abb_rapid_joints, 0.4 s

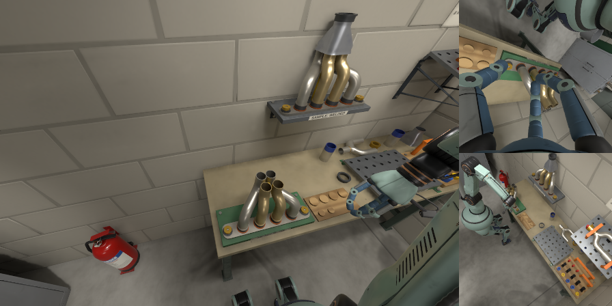R joints 61 9 116 23 79 -163, 191 -228 995, 1 50 -87, 0 87 50, 34, tips 0 -58 147, 8 5 147, -7 4 147. Torso joints 210. Base. Head -14 45. Camera 56 191 1461, 69 -18 -70, -25 -97 0
MoveAbsJ [61.3,9.2,115.7,23.0,78.8,-163.4], vmax, fine, tool0;
g_MoveTo 34.3;
Set_thumb [0.0,-58.2,146.8];
Set_index [7.5,4.6,146.9];
Set_middle [-7.4,4.0,146.6];
Set_torso [209.8];
Set_base [0.0,0.0,0.0];
Set_head [-14.3,44.6];

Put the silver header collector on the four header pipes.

MoveAbsJ [61.3,9.4,115.5,22.9,78.8,-163.4], vmax, fine, tool0;
g_MoveTo 33.5;
Set_thumb [0.0,-58.1,146.8];
Set_index [6.8,4.1,146.6];
Set_middle [-7.1,3.9,145.9];
Set_base [7.4,-61.3,0.0];
